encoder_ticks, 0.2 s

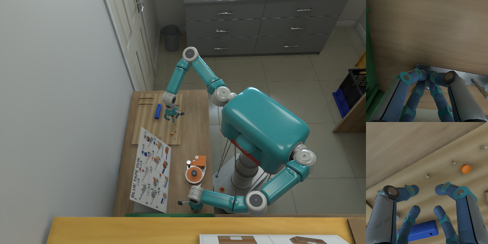R joints 91 120 -115 128 92 -63 47, 255 -507 78, -1 1 -100, 90 -44 -1, 38, tips 0 -26 123, 26 0 123, 0 25 123, -25 0 123. L joints 86 17 -84 61 -90 78 -18, 523 21 25, 0 0 -100, 20 -98 0, 1, tips 0 8 123, 8 0 123, 0 -6 123, -6 0 123. Torso joints 406. Camera 773 310 1476, -33 -44 -83, -75 66 -5
3087,3418,744,3506,3090,1329,2587,38,0,-26,123,26,0,123,0,25,123,-25,0,123,3027,2236,1095,2737,1023,2930,1843,1,0,8,123,8,0,123,0,-6,123,-6,0,123,406

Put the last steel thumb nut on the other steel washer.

3082,3472,716,3436,3112,1337,2351,38,0,-26,123,26,0,124,0,26,123,-25,0,122,3028,2237,1095,2737,1023,2930,1843,0,0,-3,117,-8,-4,113,-3,6,116,6,-3,116,406
